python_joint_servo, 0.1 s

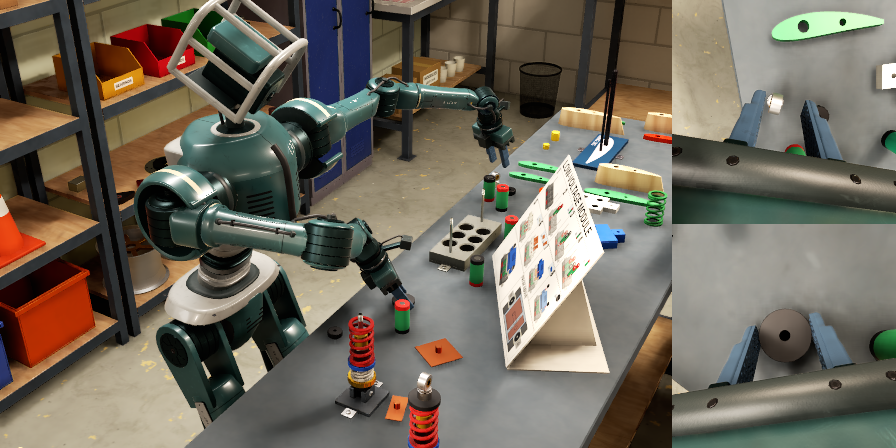R joints 90 -10 -117 104 -133 59 90, 330 171 19, 37 37 -85, 70 -71 -1, 51. L joints 97 92 -112 46 -90 61 27, 272 836 83, 11 33 -94, 94 -34 -1, 38. Torso joints 441. Base. Camera 1084 -1223 1067, -49 73 -48, 84 54 -3
right.servo_j([1.573, -0.176, -2.036, 1.823, -2.321, 1.021, 1.563])
right.gripper.move(0.051)
left.servo_j([1.697, 1.605, -1.948, 0.809, -1.566, 1.067, 0.473])
left.gripper.move(0.038)
torso.move(0.441)
base.move(0.000, 0.000, 0.000)

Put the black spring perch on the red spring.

right.servo_j([1.648, -0.144, -1.973, 1.881, -2.243, 1.045, 1.536])
right.gripper.move(0.046)
left.servo_j([1.700, 1.606, -1.946, 0.811, -1.570, 1.070, 0.474])
